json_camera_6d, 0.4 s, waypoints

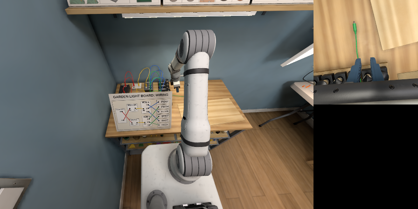R 176 -125 889, 25 56 79, -3 82 -58, 19. Base. Camera 772, 0 -59 -80
{"arm": {"position": [0.176, -0.125, 0.889], "rotation": [0.968, -0.123, -0.221, -0.028, 0.817, -0.576], "gripper": 0.019}, "base": [0.000, 0.000, 0.000]}

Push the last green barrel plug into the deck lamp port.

{"arm": {"position": [0.229, -0.109, 0.952], "rotation": [0.708, -0.482, -0.516, 0.123, 0.804, -0.582], "gripper": 0.019}, "base": [0.000, 0.000, 0.000]}
